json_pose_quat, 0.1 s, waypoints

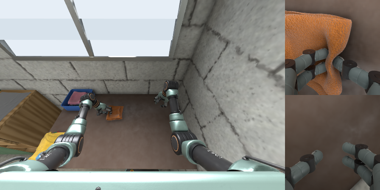R 578 -137 118, 10 17 -98, 70 69 19, 29, tips 0 -24 146, 12 23 147, -12 23 147. L 548 298 22, 4 -36 -93, -11 93 -36, 5, tips 0 9 140, 12 -14 144, -12 -14 144. Base. Head 0 50. Camera 131 1 768, 64 0 -77, 0 -100 0
{"right": {"position": [0.578, -0.137, 0.118], "rotation": [0.014, 0.380, 0.920, 0.099], "gripper": 0.029, "thumb": [0.000, -0.024, 0.146], "index": [0.012, 0.023, 0.147], "middle": [-0.012, 0.023, 0.147]}, "left": {"position": [0.548, 0.298, 0.022], "rotation": [0.011, -0.058, 0.981, -0.183], "gripper": 0.005, "thumb": [0.000, 0.009, 0.140], "index": [0.012, -0.014, 0.144], "middle": [-0.012, -0.014, 0.144]}, "base": [0.000, 0.000, 0.000], "head": [0.001, 0.874]}

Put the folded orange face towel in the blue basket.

{"right": {"position": [0.578, -0.137, 0.117], "gripper": 0.030, "middle": [-0.012, 0.023, 0.146]}, "left": {"position": [0.548, 0.293, 0.021], "rotation": [0.011, -0.058, 0.977, -0.204], "gripper": 0.000, "thumb": [0.000, 0.005, 0.140], "index": [0.012, -0.006, 0.143], "middle": [-0.012, -0.007, 0.143]}, "base": [0.000, 0.001, 0.000], "head": [0.001, 0.857]}
